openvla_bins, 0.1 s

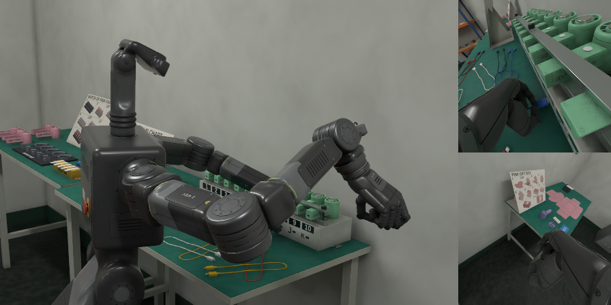R 319 156 1245, 4 86 51, 86 23 -45, 14, tips 17 27 106, 17 67 108, 6 44 75, -10 40 66, -22 39 60. L 151 272 2015, 25 86 44, 63 20 -75, 0, tips 17 -38 105, 19 -52 107, 7 -43 67, -10 -40 60, -21 -40 54. Base. Camera 776, 1 -97 -25

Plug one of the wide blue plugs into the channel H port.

128 128 128 128 128 128 37 128 128 128 128 128 128 128 128 128 128 128 128 128 128 128 128 128 128 128 128 128 0 128 128 128 128 128 128 128 128 127 128 128 128 128 128 127 128 128 128
